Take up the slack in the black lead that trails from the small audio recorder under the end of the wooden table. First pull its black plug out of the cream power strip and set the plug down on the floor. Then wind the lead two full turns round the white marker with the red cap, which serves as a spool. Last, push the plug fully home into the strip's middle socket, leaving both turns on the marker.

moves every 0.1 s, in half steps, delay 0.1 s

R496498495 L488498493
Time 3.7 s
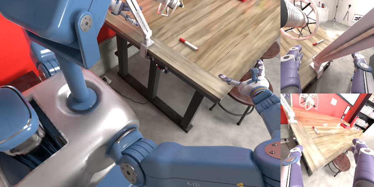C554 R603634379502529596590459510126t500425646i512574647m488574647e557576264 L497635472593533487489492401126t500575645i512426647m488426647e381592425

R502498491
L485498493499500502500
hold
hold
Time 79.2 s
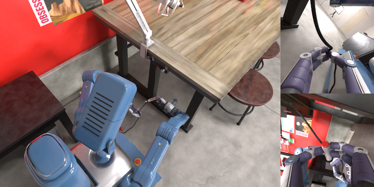C554 R535774440428497569520595525011t500484630i512512631m488513631e537724348 L505809422576523440465436432000t500507646i512495647m488499645e432723438

L533536546508494483500
L528528539507494488500
L523524533507494488500
L516518525505496491500
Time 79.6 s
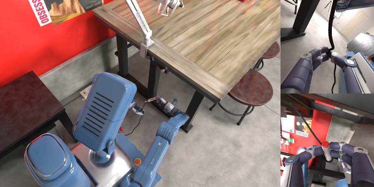C554 R535774440428497569520595525011t500484630i512512631m488513631e537724348 L511816430580518443461443427000t500507646i512495647m488499645e440731438

Rm500479484 L509512517502496494500
L504504508
L500500503501498498500
L500498500
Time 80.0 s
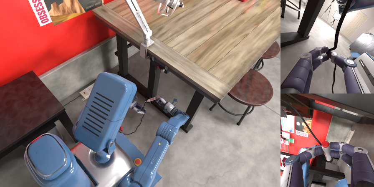C554 R535774440428497569520595525011t500484630i512512631m488513631e537724348 L514819435583515446460447425000t500507646i512495647m488499645e444736439

hold
hold
R507496498 L487500500
R515492497499500502500 L479504504
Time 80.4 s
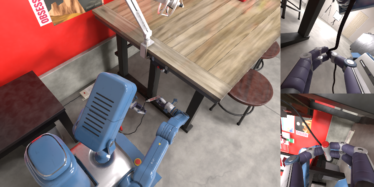C554 R536774440428497569519595525011t500484630i512512631m488513631e538724348 L514819435583515446460448425000t500507646i512495647m488499645e444736439

R526490495498502503500 L483504502
R532490497498502503500i500485493 L490502500
R541488496496502505500 L480506502
R541490493495502506500 L465512509499500502500
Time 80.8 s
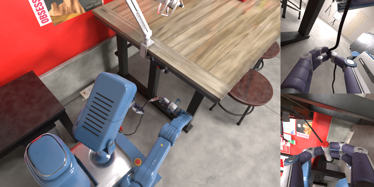C554 R543772440429496570517596523011t500484630i512511631m488513631e542726346 L510821435583515446460448424000t500507646i512495647m488499645e441737440

R533500487491504508500 L459522517500498503500
R520512480487504513500 L464532523501494506500
R504522475488506516500 L478540528501488508500
R489528471487506517500i500485492m500478483 L490544533501484508500
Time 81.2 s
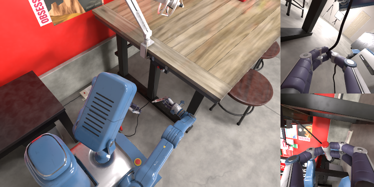C554 R549774438431496572511598516011t500484630i512512632m488513631e545727345 L504826439584517449464447423000t500507646i512495647m488499645e436740441

R482536471485506516500 L495544536503482510500
R481536472486506515500 L497544536503482510500
R481534472486506515500 L497544536501482511500
R482532474486504515500 L499544534501482511500
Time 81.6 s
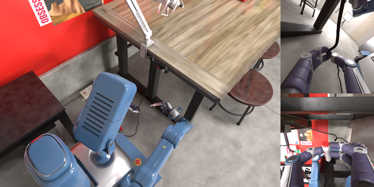C554 R545782431436496577499600504011t500484630i512512632m488513630e544724344 L503837448589525461480445419000t500507646i512495647m488499645e436747442

R484528478489504511500 L497544536501482511500m500525483
R488522483491504508500 L497544533503484510500
R491516485492502507500 L500544530504486508500
R493510489494502505500 L500544526502490507500
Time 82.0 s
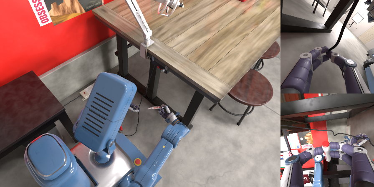C554 R543788427438497579492600497011t500484630i512512632m488513630e544724344 L503847456591531472493445417000t500507646i512495647m488499644e438754442

R496504495 L502540520501494506500
L503536515
L502528507
L500520503
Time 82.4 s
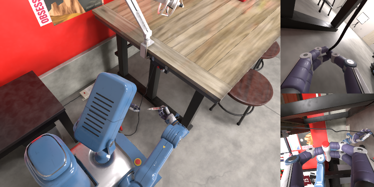C554 R543788427439498579491599495011t500484630i512512632m488513630e544724344 L504854460591533475496445416000t500507646i512495647m488500644e441761441

Ri500484490m500479485 L500514500
R498500499
hold
hold
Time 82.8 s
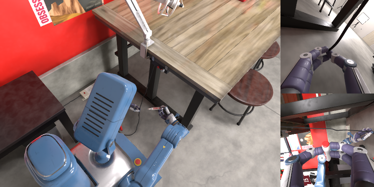C554 R543788427439498579491599495011t500484630i512512632m488513630e544724344 L504855461591533475496445416000t500507646i512495647m488500644e442763440

L496504495
hold
hold
R499498502
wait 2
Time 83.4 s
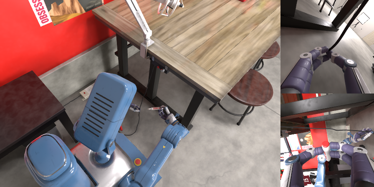C554 R543788427439498579491599495011t500484630i512512632m488513630e544724344 L504855461591533475497445416000t500507646i512495647m488500644e441762440

hold
L498498496t500465475i500527483m500520487
Rt500522484m500480486 L500492497t500488490i500506494m500500497
L500490500t500517499i500480499m500475502
L502490501t500528500i500471500m500467502
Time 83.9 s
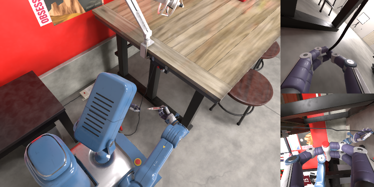C554 R543788427439498579491599495011t500484630i512512632m488513630e544724344 L504854461591533475497445416000t500507646i512495647m488499644e441761441

Lt500533501i500467501m500467503
Lt500521501i500479501m500482501
Lt500507500i500493500
Lt500499500
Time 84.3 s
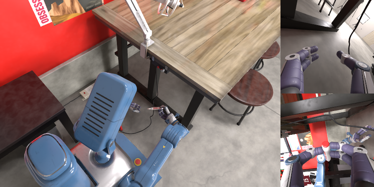C554 R543788427439498579491599495011t500484630i512512632m488513630e544724344 L504854461591533475497445416053t500536645i512465646m488468647e441761441

Li500502500
L498496499
L490494503
L482492507
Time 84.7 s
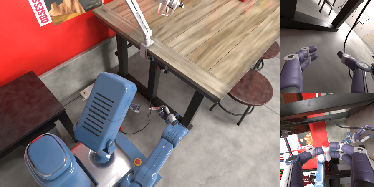C554 R543788427439498579491599495011t500484630i512512632m488513630e544724344 L504853461591533475497445416053t500536645i512465647m488466647e441760441

L474490510
L469490511
L463488515
L462488516
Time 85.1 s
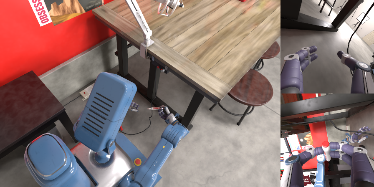C554 R543788427439498579491599495011t500484630i512512632m488513630e544724344 L498852463591533475497445416053t500536645i512466647m488466647e436759442

Ri500483489m500480487 L466488514
L471490511
L479492507
L486494505
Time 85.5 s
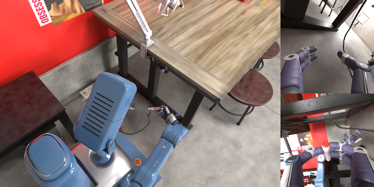C554 R543788427439498579491599495011t500484630i512512632m488513630e544724344 L492850466591533475497445416053t500536645i512466647m488466647e432758443

L492494504
hold
hold
L500498497
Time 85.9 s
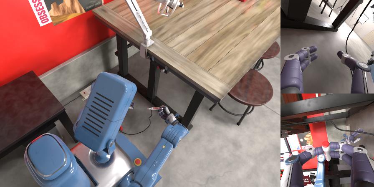C554 R543788427439498579491599495011t500484630i512512632m488513630e544724344 L490849467591533475497445416053t500536645i512466647m488466647e430758443

hold
hold
hold
hold
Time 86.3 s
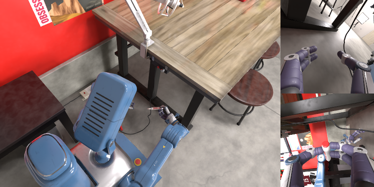C554 R543788427439498579491599495011t500484630i512512632m488513630e544724344 L490850467591533475497445416053t500536645i512466647m488466647e430758443

hold
Rm500481488
R498500499500502500500 L501492496501500498500t500491500i500510500m500505500
R498500499500504500500 L503476487501500496500t500489500
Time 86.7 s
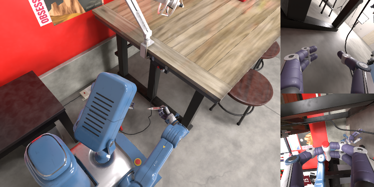C554 R543788427439498579491599495011t500484630i512512632m488513630e544724344 L490850467591533475497445416053t500536645i512466647m488466647e430758443

R497500498500508500500 L507460478502498494500t500495500i500505500m500505500
R496500495500512500500 L510444467501498493500t500496500i500504500m500505500
R495500496502514501500 L512432461500498490500t500498500m500505500
R495502496502516501500 L515422458501500488500t500498500i500501500m500501500
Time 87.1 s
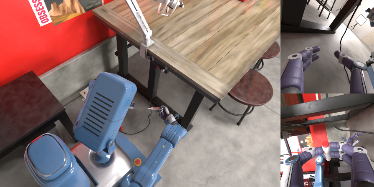C554 R543789427443498582490599496011t500484630i512512632m488513630e543722344 L492842463592530476495446416038t500528645i512473647m488471647e427751444

R495502496500518500500 L516418454501500486500t500491497i500507498m500506498
R495502496500520500500 L517412452501500486500t500497499i500502499m500502499
R495502496500518500500 L517412452501498486500t500492498i500507499m500507499
R495504496500518500500 L515414451500498487500t500504502i500498501m500500501
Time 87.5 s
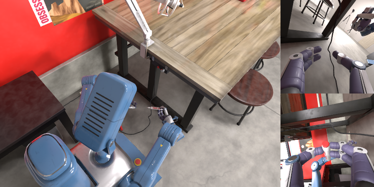C554 R542790426455497589489599498011t500484630i512512632m488513630e539720345 L496825453595521477491448415027t500521644i512478646m488476646e418738443

R495502496500516500500 L515416451500500487500
R495502496500514500500 L517412452501500486500
R495500496500510500500 L518418453501500488500
R497500498500508500500 L524422456502500491500t500501500
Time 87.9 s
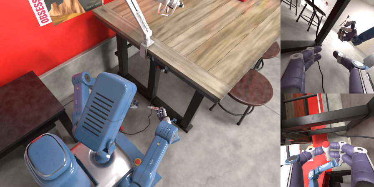C554 R542791426466497594489599499011t500484630i512512632m488513630e534718347 L501805442597511479487450415031t500525646i512477646m488477646e403727438

R498500499500506500500 L529432459499500494500
L531444466
L526456472
L520466480
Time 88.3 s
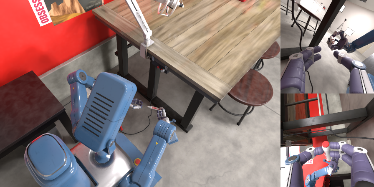C554 R542791426470497595489599499011t500484630i512512632m488513630e533718348 L507793434597508479486450415031t500525646i512477646m488477646e404721436

L513476487
L502488494501500498500
hold
L497498500
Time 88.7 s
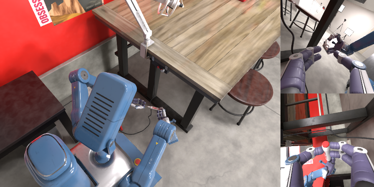C554 R542791426470497595489599499011t500484630i512512632m488513630e533718348 L511788431597508479486450414031t500525646i512477646m488477646e407716435

hold
hold
Rt500522483i500483488m500481489
hold
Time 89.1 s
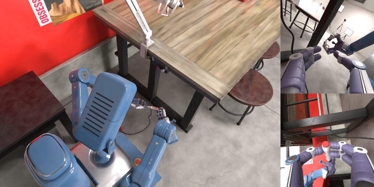C554 R542791426470497595489599499011t500484630i512512632m488513630e533718348 L511788431597508479485450414031t500525646i512477646m488477646e408716435

L494496501
hold
hold
hold
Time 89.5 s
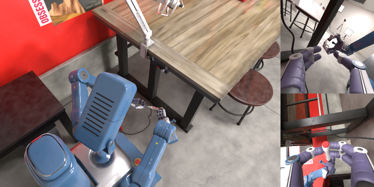C554 R542791426470497595489599499011t500484630i512512632m488513630e533718348 L511788432597508479485450414031t500525646i512477646m488477646e407717435

L506498499
L516500495
L527502491
L535502491
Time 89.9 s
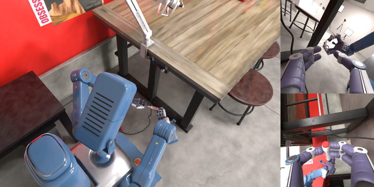C554 R542791426470497595489599499011t500484630i512512632m488513630e533718348 L513788431597508479485451414032t500525646i512477646m488477646e412715434

L541500489
L546502490
L547502488
L545502487
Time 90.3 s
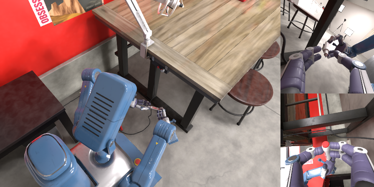C554 R542791426470497595489599499011t500484630i512512632m488513630e533718348 L523789429597508479485450414032t500525646i512477646m488477646e436709430

L526500492
L507500498
hold
hold
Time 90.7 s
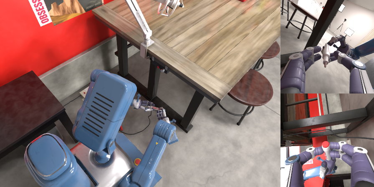C554 R542791426470497595489599499011t500484630i512512632m488513631e533718348 L528790428597508479485450414032t500525646i512477646m488477646e442709428

Lt500495500i500505500m500505500
hold
Lt500495500
Lt500495500i500505500m500505500
Lt500495500i500505500m500505500
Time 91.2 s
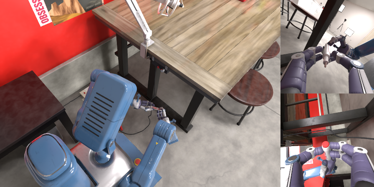C554 R542791426470497595489599499011t500484630i512512632m488513631e533718348 L528790428597508479485450414022t500520646i512481646m488481646e442709428

Lt500495500i500505500
Lt500495500i500505500m500505500
Lt500495500i500505500m500505500
Lt500499500i500505500m500505500
Lt500498499i500501499m500501499
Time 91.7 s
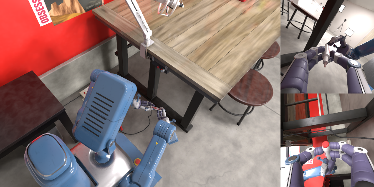C554 R542791426470497595489599499011t500484630i512512632m488513631e533718348 L528790428597508479485450414010t500514646i512487647m488487647e442709428

Lt500492497i500505498m500505498
Lt500485493i500509496m500509496
Lt500482492i500513495m500512495
Lm500512495
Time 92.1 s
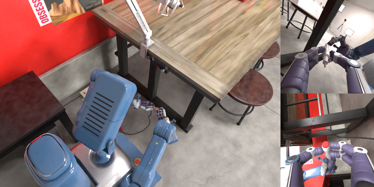C554 R542791426470497595489599499011t500484630i512512632m488513631e533718348 L528790428597508479485450414008t500513645i512488646m488488646e442709428

L498498499m500513495
Li500513495
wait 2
Rt500512492i500491495m500490495
Rt500499500i500499500m500499500
Rt500498500i500502500m500502500
Rt500496500i500504500m500504500
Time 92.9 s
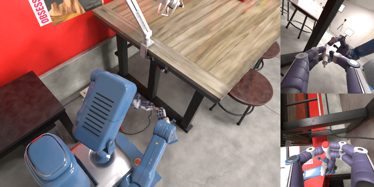C554 R542791426470498595489599499012t500483630i512512632m488513631e533718348 L528790428597508479485451414007t500512645i512489646m488488646e442709428

Rt500494499i500508499m500508500
Ri500508498m500506500
Rt500498500i500505499
Rt500501500i500501500m500501500
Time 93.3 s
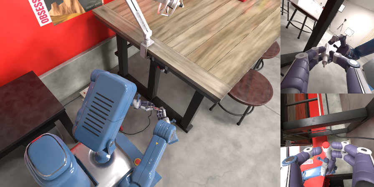C554 R542791426470497595489599499025t500477630i512520631m488519631e533718348 L528790428597508479485450414007t500512645i512489646m488488646e442709428

Ri500499500
hold
L501498498500498500500
R501498498498504499500 L502498497500496500500
R506498499498506499500 L506498492500494500500
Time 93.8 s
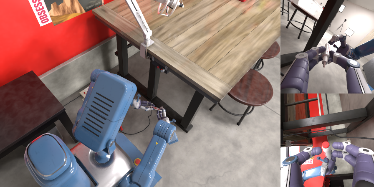C554 R542791426470497595489599499024t500479630i512520631m488520631e533718348 L528790428598508479486450414007t500512645i512489646m488488646e443709427

R508498499498510499500 L510498490500490500500
R513500500498512499500 L514498488500488500500
R516500499497514498500 L517498485500486500500
R517500498497514498500 L518500483500484500500
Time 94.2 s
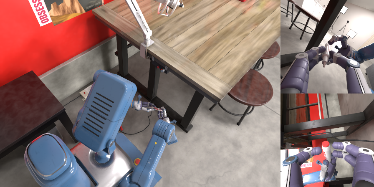C554 R544791426476499597490599498024t500479630i512520631m488520631e532717348 L530790426599508486491450414007t500512645i512489646m488488646e448707424

R517500498497514498500 L518500483500484500500
R517500498497514498500 L517500485500486500500
R515498497498514499500 L515500487501488498500
R512498494498512499500 L513500490501488498500
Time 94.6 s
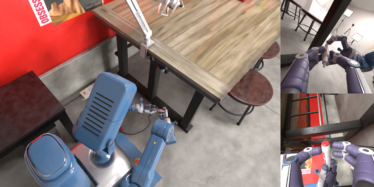C554 R548792426486502599491600497024t500479630i512520631m488520631e530715348 L534790423600509497501450413007t500512645i512489646m488488646e460705415

R508500496498508499500 L510500490500490500500
R504498498 L505498494
R501498498500502500500
hold
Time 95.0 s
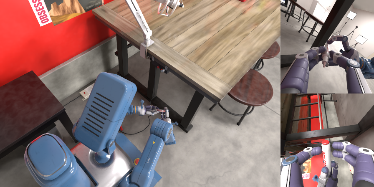C554 R551792425492503600492600496024t500479630i512520631m488520631e529715348 L537790422600508503507450413007t500512645i512489646m488488646e468705408

hold
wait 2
L501498498
hold
hold
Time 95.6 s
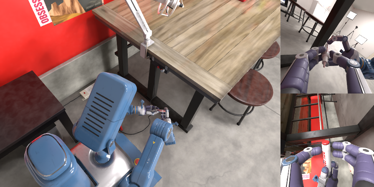C554 R551792425493503600492600497024t500479630i512520631m488520631e528715348 L537790422600508503507450413007t500512645i512489646m488488646e468705408

hold
Rt500505500i500495500m500495500
hold
Ri500495500m500495500
Rt500503500i500495500m500495500
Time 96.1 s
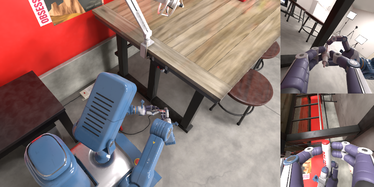C554 R551792425493503600492600497017t500482630i512517631m488517631e528715348 L537790422600508503507450413007t500512645i512489646m488488646e468705408

Rt500498500i500495500m500499500
Rt500502498i500497499m500497499
Rt500511493i500492495m500491495
Rt500519487i500487491m500485491
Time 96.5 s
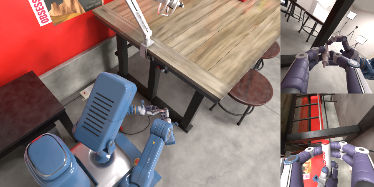C554 R551792425493503600492600497015t500482630i512513631m488514631e528715348 L537790422600508503507450413007t500512645i512489646m488488646e468705408

Rt500520486i500485490m500484490
Rt500520487i500484491m500483490
Rt500519488
Rt500518489
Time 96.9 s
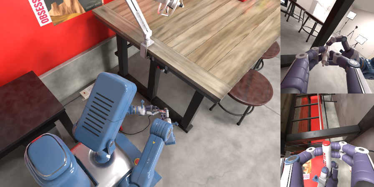C554 R551792425493503600492600497010t500485628i512512629m488513630e528715348 L537790422600508503507450413007t500512645i512489647m488488646e468705408

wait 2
Lt500492497i500507497m500507497
Lt500499500i500501500m500501500
Lt500502500i500498500m500498500
Lt500504500i500496500m500496500
Lt500510500i500489500m500489500
Lt500517499i500482499m500482499
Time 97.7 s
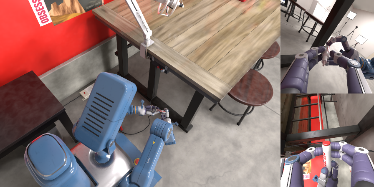C554 R551792425493503600492600497010t500485628i512512629m488513630e528715348 L537790422600508503507450413013t500515645i512486647m488485646e468705408

Lt500513500i500487500m500486500
Lt500507500i500493500m500493500
hold
Lm500501500
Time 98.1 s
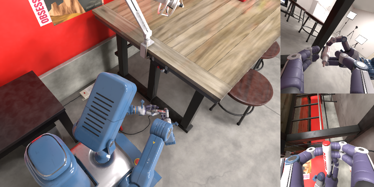C554 R551792425493503600492600497010t500485628i512512629m488513630e528715348 L537790422600508503507450413040t500529645i512472647m488472646e468705408

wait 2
R500498500 L488498499
R506498499 L468496498
R513498500 L453494499
R516500499 L448494498
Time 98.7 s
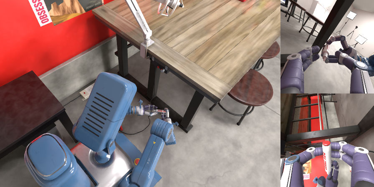C554 R552792425493503600492600497010t500485628i512512629m488513630e529715348 L533790422600508503507450413040t500529645i512472647m488472646e465705410

R520500500 L456500499500504503500
R521500499 L471510498501510506500
R521498499 L478526498506520512500
R518498499 L476546499512534520500
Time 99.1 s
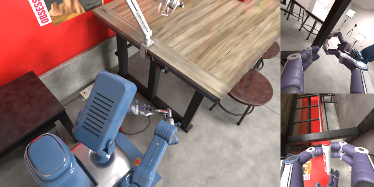C554 R557793425493503600492600497010t500485628i512512629m488513630e535716345 L524793421599513496503452412040t500529645i512472647m488472646e448706423

R514498498 L468558503520542526500
R508500499 L462562503525542527500
R506498499 L460556502528542526500
L459556501529542528500
